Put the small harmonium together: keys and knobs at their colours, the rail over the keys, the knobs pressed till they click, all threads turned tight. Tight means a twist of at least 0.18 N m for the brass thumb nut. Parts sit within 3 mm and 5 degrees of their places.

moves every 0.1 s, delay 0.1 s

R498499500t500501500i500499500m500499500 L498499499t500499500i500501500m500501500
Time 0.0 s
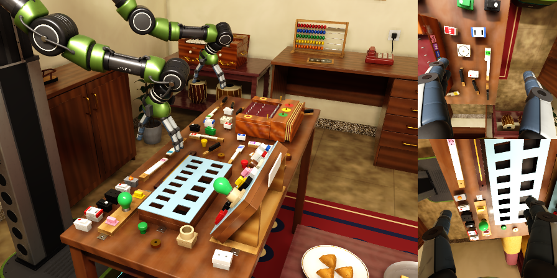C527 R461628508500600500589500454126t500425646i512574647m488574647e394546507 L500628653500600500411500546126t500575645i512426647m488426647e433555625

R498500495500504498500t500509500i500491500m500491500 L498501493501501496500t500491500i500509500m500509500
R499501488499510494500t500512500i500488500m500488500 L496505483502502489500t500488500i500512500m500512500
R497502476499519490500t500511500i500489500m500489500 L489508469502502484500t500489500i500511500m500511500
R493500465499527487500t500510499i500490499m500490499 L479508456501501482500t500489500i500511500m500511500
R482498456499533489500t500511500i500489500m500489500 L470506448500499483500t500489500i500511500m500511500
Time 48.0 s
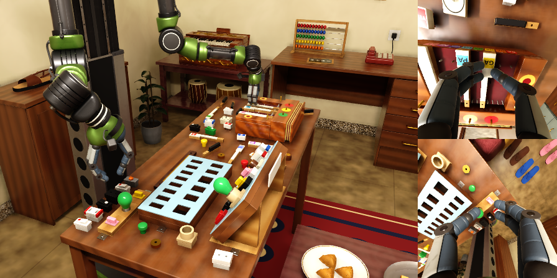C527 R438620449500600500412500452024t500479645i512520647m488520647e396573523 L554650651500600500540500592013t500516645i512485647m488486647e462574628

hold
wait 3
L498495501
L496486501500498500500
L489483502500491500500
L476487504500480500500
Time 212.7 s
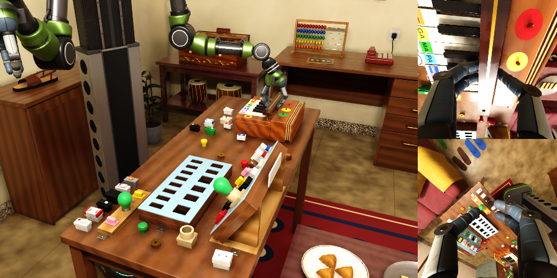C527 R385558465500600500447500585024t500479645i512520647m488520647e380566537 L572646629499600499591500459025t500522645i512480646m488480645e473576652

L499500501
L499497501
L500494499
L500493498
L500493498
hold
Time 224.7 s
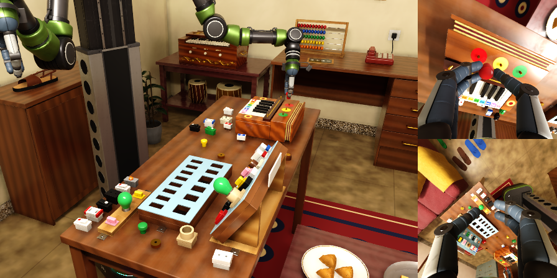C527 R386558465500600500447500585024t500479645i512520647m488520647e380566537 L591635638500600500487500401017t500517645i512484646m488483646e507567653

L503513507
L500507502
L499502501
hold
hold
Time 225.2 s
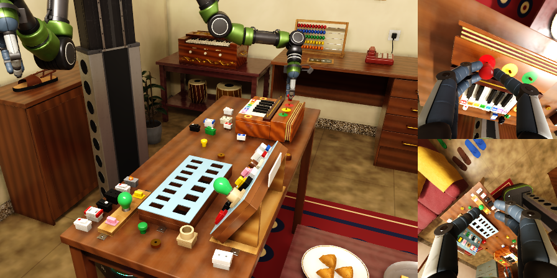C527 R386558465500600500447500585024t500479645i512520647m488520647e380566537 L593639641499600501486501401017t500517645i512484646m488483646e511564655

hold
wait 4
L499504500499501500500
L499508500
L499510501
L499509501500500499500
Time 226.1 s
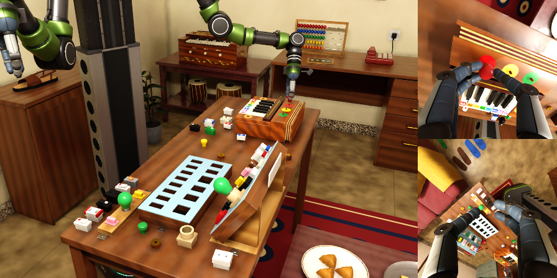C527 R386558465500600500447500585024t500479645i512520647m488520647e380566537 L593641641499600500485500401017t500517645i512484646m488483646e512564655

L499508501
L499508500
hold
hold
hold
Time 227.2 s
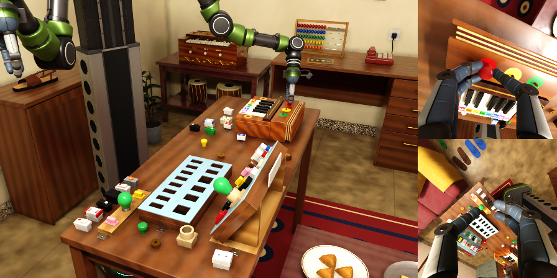C527 R385558465500600500447500585024t500479645i512520647m488520647e380566537 L593645641500600500485500401015t500516644i512484646m488484646e513563655

L499512501t500465478
L499515501
L500517501t500464476m500531484
L500517501
hold
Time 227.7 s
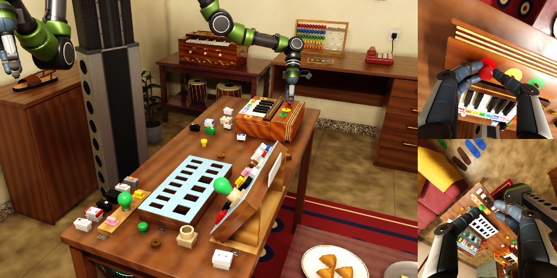C527 R384558465500600500447500585024t500479645i512520647m488520647e380566537 L592645641501600500485501401015t500516643i512484645m488484645e514562655

hold
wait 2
L500511501
L500506501
L500501501
L500497501
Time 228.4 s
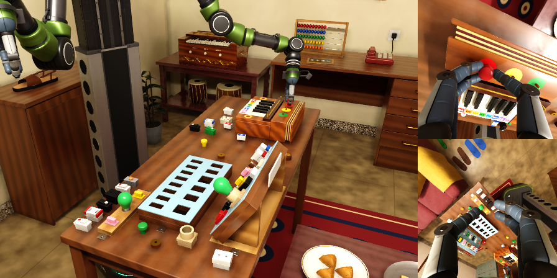C527 R385558465500600500447500585024t500479645i512520647m488520647e381566537 L592645641501600501485501401014t500516643i512485645m488484645e514563655

L500496501
hold
hold
hold
L500497501
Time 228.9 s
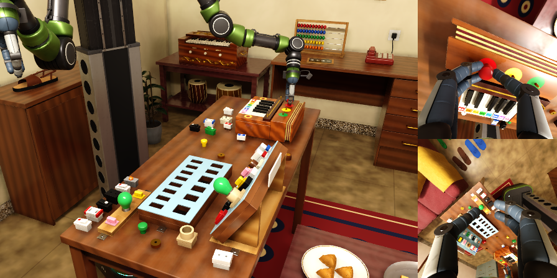C527 R386558465500600500447499585024t500479645i512520647m488520647e380566537 L592645641500600501485501401015t500516643i512485646m488484645e512564655

hold
Lt500480491i500517494m500516494
Lt500499500i500501500m500501500
Lt500501500i500499500m500499500
Lt500502500i500497500m500497500
Lt500502499i500497499m500497499
hold
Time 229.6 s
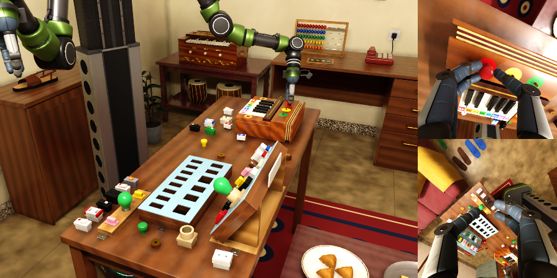C527 R386558465500600500447500585024t500479645i512520647m488520647e380566537 L593645641500600500485500401020t500519644i512483646m488482646e512563655

Lt500501499i500498500
Lm500499500
Lt500501501i500497501m500498501
Lt500502501i500497500m500497501
Lt500503502i500497500m500497501
hold
L499494501t500503502i500498501
L499484501t500502501m500499501
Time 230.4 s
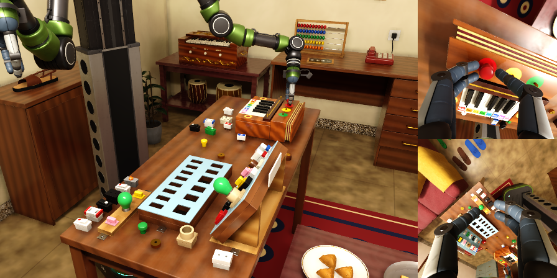C527 R386558465500600500447500585024t500479645i512520647m488520647e380566537 L593644641500600500485500401029t500523645i512477646m488477646e512563655

L492476496500501500500
L479472488500502500500
L463475478500503500500
L452481472500504500500
L446486467500504500500
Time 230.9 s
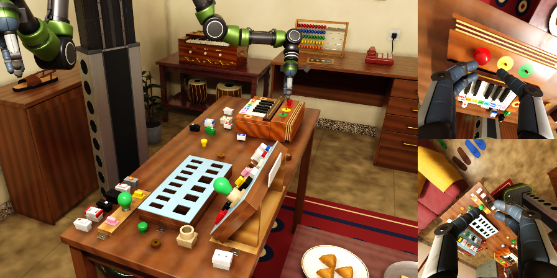C527 R386558465499600500447499585024t500479645i512520647m488520647e380566537 L587636637500600500483500401032t500525646i512476647m488476647e504568654

L444489466500504501500
L443491466500505501500
L443492467499505501500
L444492467499505500500
L444492467499504500500
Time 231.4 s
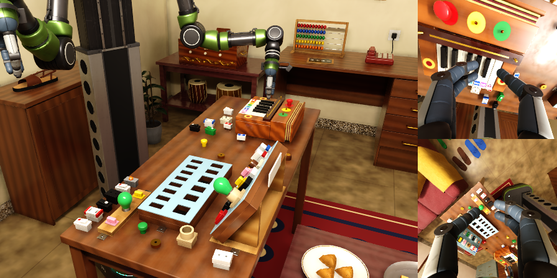C527 R385558465500600500447499585024t500479645i512520647m488520647e380566537 L563631623500600501476501403032t500525646i512476647m488476647e482575651

L444492467500504500500
L443492467500505501500
L444492467499505501500
L444492467499505501500
L444492467499504501500
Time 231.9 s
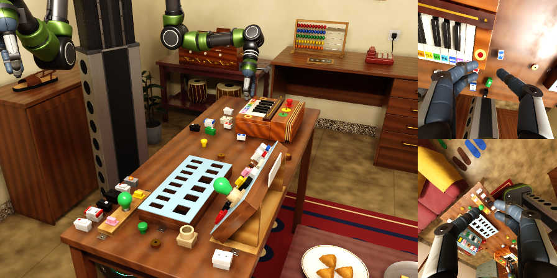C527 R385558465500600500447499585024t500479645i512520647m488520647e380566537 L539627608501600501469501405032t500525646i512476647m488476647e463576654

L444492467499505500500
L444492467499505500500
L445492467499505500500
L445492467499504501500
L445492467499504501500
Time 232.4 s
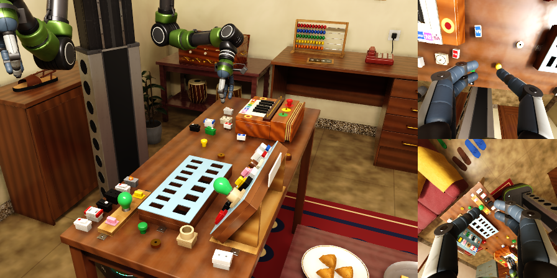C527 R385558465500600500447499585024t500479645i512520647m488520647e380566537 L514624593501600501463501407032t500525646i512476647m488476647e453575663

L444492467499504501500
L444492466499505501500
L444492466499505501500
L445492466500505500500
L445492466500504500500
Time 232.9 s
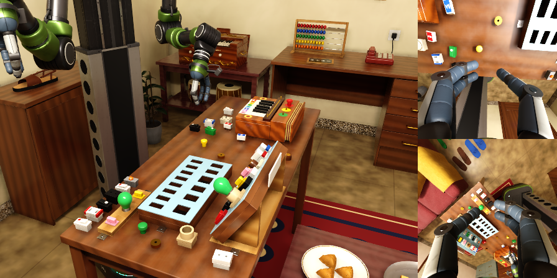C527 R385558465500600500447499585024t500479645i512520647m488520647e380566537 L490620578500600500456501410032t500525646i512476647m488476647e457574669

L444491466499504501500
L444491466499505501500
L444491466499505501500
L446492467499505501500
L448492469499504501500
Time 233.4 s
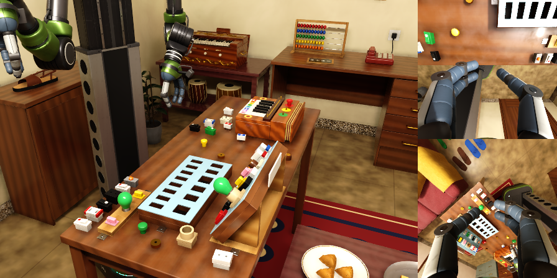C527 R385558465500600500447499585024t500479645i512520647m488520647e380566537 L465617563501600501450501413032t500525646i512476647m488476647e465576663

L455493474500503501500
L464494480500503500500
L476496487
L487497494
hold
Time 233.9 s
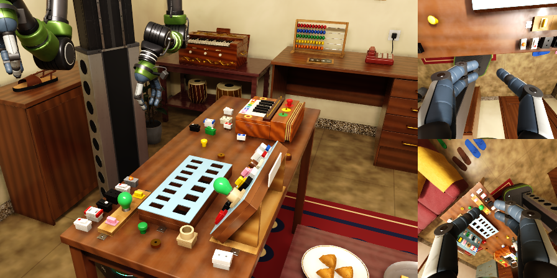C527 R385558465500600500447499585024t500479645i512520647m488520647e380566537 L447614552501600501446501416032t500525646i512476647m488476647e465576651

L499499501
hold
hold
B500501501
B501504508
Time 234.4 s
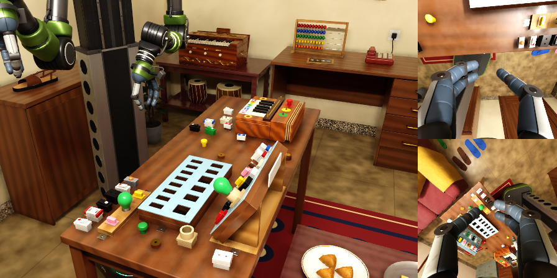C527 R385558465500600500447499585024t500479645i512520647m488520647e380566537 L446614551500600500446501416032t500525646i512476647m488476647e465576650

B503509522
B504515539
B505521552
B506526561
B507529567
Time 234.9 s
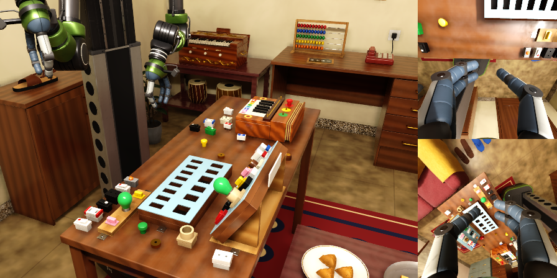C527 R408558466500600501438500578024t500479645i512520647m488520647e396566538 L459614558501600501455501411032t500525646i512476647m488476647e468576659

B507529569
B507527567
B506524561
B505521550
B503515537
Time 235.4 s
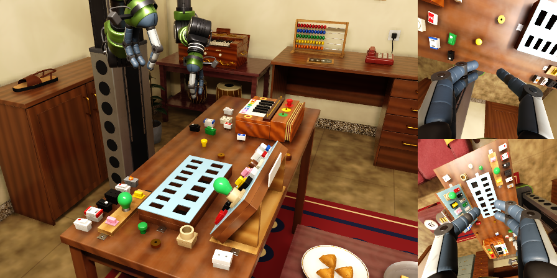C527 R464558480499600500420499560024t500479645i512520647m488520647e433566545 L490614581500600500479500402032t500525646i512476647m488476647e473576680

B502509522
L498500500500500500500
hold
L499500498
hold
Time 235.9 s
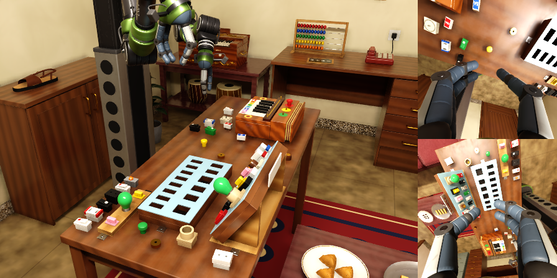C527 R479558486499600500416499554024t500479645i512520647m488520647e443566549 L497614590500600500486500401032t500525646i512476647m488476647e473576687

hold
hold
hold
hold
hold
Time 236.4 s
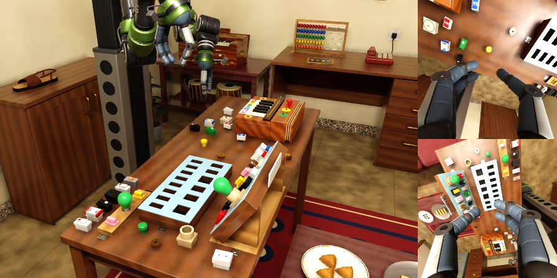C527 R479558486499600500416499554024t500479645i512520647m488520647e444566549 L497614589500600500486500401032t500525646i512476647m488476647e473576687

hold
hold
hold
hold
R500502502e500503500 L500503502e500503499
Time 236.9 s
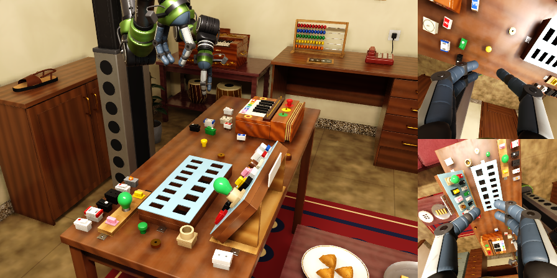C527 R478558486500600500416499554024t500479645i512520647m488520647e443566549 L497614589500600500486500401032t500525646i512476647m488476647e473576687

R499509502e500510500 L499510502e500510499
R499518501e500519500 L499519501e500518499
R499527501e499525502 L499527501e500524500
R499531501e499528504 L500531501e500526500
R499529502e499527502 L500529501e500526500
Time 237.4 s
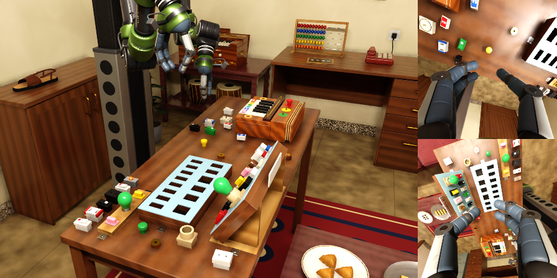C527 R478564486500600500416500554024t500479645i512520647m488520647e443571550 L497620589500600500486500401032t500525646i512476647m488476647e473581687

R499526502e500526501 L500526502e500526500
R500524502e500525500 L499524502e500526499
R500523502e501525499 L499524502e500526499
R499523502e501525498 L499523501e500526499
R499519502e502524495 L499519501e501526498
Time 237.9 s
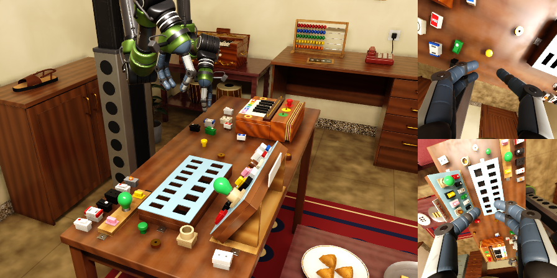C527 R478576486500600500416499554024t500479645i512520647m488520647e443583550 L497632589500600500486500401032t500525646i512476647m488476647e473592687

R499511501e502516496 L500512501e501518498
hold
hold
hold
L498508501
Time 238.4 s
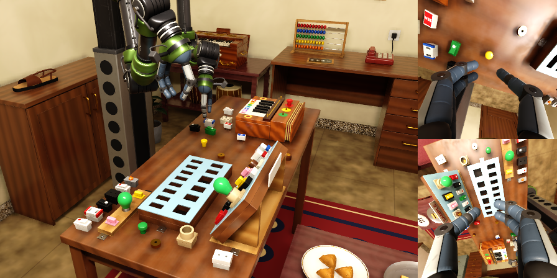C527 R478581486500600500416500554024t500479645i512520647m488520647e443589549 L497637589500600500486500401032t500525646i512476647m488476647e473599687

L498517500
L497528499
L497536499
L496540499500501500500
L496540499
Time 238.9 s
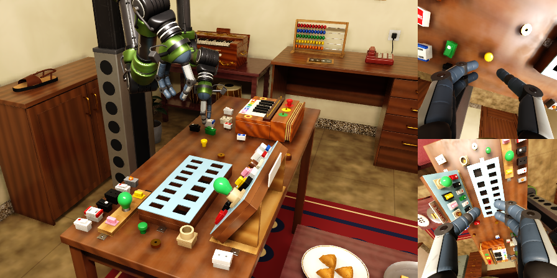C527 R478581486500600500416499554024t500479645i512520647m488520647e443589549 L496645588500600501486501401032t500525646i512476647m488476647e473599687

L497533499499501500500
L498525499
L498515500
hold
L499502501
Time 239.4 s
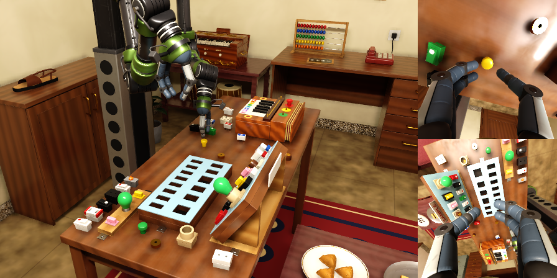C527 R478581486500600500416500554024t500479645i512520647m488520647e443589549 L495659587500600500485500401032t500525646i512476647m488476647e473599687

hold
hold
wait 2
L500506501
L500512501
L500517501
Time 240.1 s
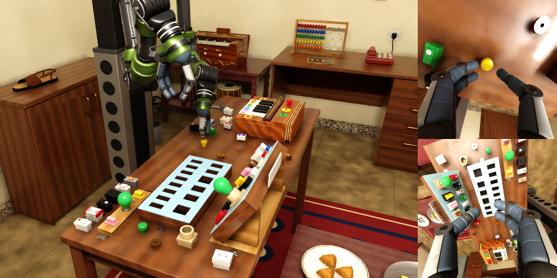C527 R478581486500600500416499554024t500479645i512520647m488520647e443589549 L495661587500600500485500401032t500525646i512476647m488476647e473599687

L500518501
L500516501
L499513501
L499508501
hold
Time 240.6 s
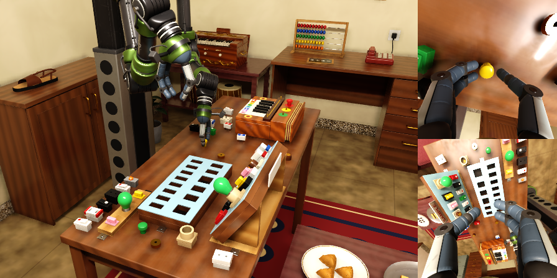C527 R478581486500600500416499554024t500479645i512520647m488520647e443589549 L495668587500600500485500401032t500525646i512476647m488476647e473599687

hold
hold
Lt500495500i500505500m500505500
Li500506500m500506500
Lt500494500
Lt500494500i500506500m500506500
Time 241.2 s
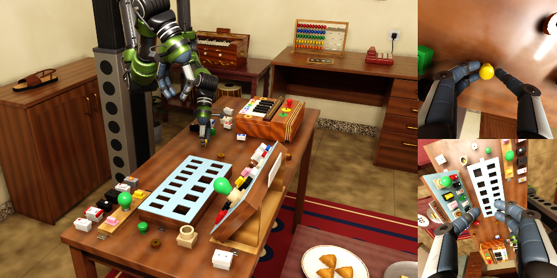C527 R478581486500600500416499554024t500479645i512520647m488520647e443589549 L495668587500600500485500401024t500521646i512480647m488480647e473599686

Lt500494500i500506500m500506500
Lt500499500i500506500m500501500
Lt500496498i500503498m500503498
Lt500490496i500507497m500507497
Lt500484494i500510496m500511496
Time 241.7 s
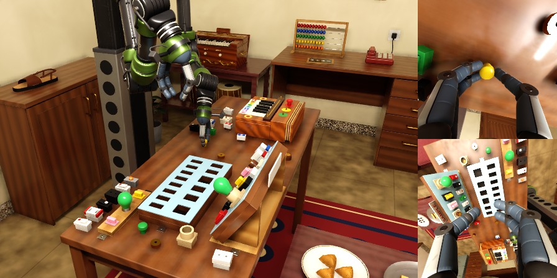C527 R478581486500600500416500554024t500479645i512520647m488520647e443589549 L495668587500600500485500401019t500519646i512483647m488483647e473599686

Lt500485494i500511496m500511496
Lm500512496
hold
hold
L500490501i500512496
L501479502
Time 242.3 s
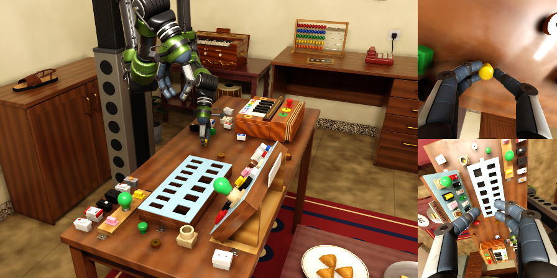C527 R478581486500600500416499554024t500479645i512520647m488520647e443589549 L495668587500600500485500401017t500517645i512483647m488483647e473599686

L507466504
L515458508
L528458514
L539463519
L549472523
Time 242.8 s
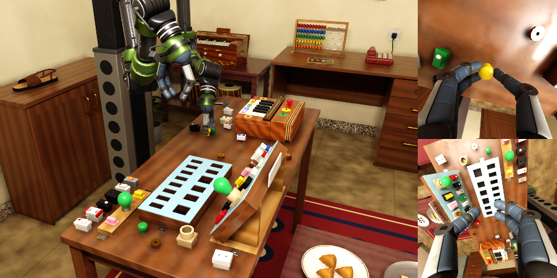C527 R478581486500600500416500554024t500479645i512520647m488520647e443589549 L500655589500600500485500401017t500517645i512483647m488483647e473599688

L553479525
L555485526
L556487526
L556488526
L556488527
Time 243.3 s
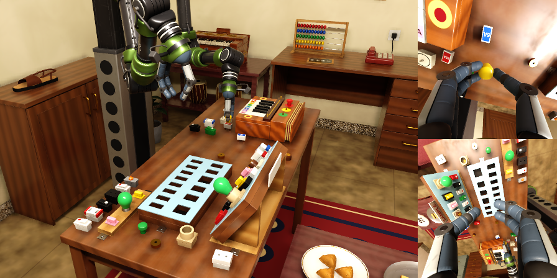C527 R478581486500600500416500554024t500479645i512520647m488520647e443589549 L523646599500600500485500401017t500517645i512483647m488483647e475599686

L556488527
L556489527
L556489526
L557488526
L556488526
